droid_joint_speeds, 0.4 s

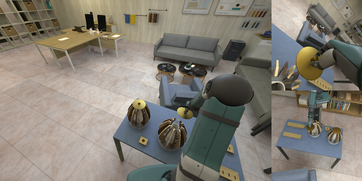R joints 32 30 119 -6 0, 519 -266 1130, 1 -1 -100, 85 -52 1, 6, tips 15 32 124, 15 63 125, 7 45 63. Torso joints 861. Base. Camera 24 167 1820, 75 -4 -66, -6 -100 0

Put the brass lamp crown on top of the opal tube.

[-0.14, -0.44, 0.65, -0.21, 0.01, 1.00, 0.000, 0.000, 0.000, 0.000, 0.000, 0.000, 0.000, 0.000, 0.000, 0.000, 0.000, 0.000, 0.000]
